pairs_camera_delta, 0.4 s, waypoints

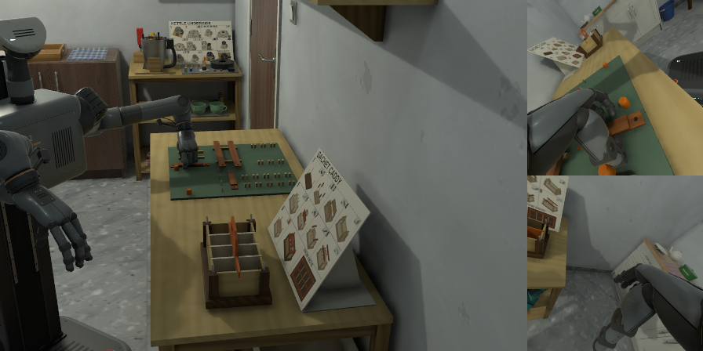R -400 145 1152, -2 91 40, 87 22 -44, 96, tips 17 -13 122, 29 106 123, 6 107 125, -18 107 121. L -298 -34 2226, -2 92 40, -37 -38 85, 20, tips 18 -21 107, 26 -71 108, 6 -44 75, -13 -40 67. Base. Camera 879, 2 -91 -40

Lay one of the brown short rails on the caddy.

R: position x=+1 y=+0 z=+0 | L: position x=+0 y=+2 z=+1 grip=-7 thumb thumb_x=+0 thumb_y=-5 thumb_z=+1 index index_x=+0 index_y=+6 index_z=+0 ring ring_x=+0 ring_y=+0 ring_z=+0 | base forward=+0 left=+0 turn_left=+0.0
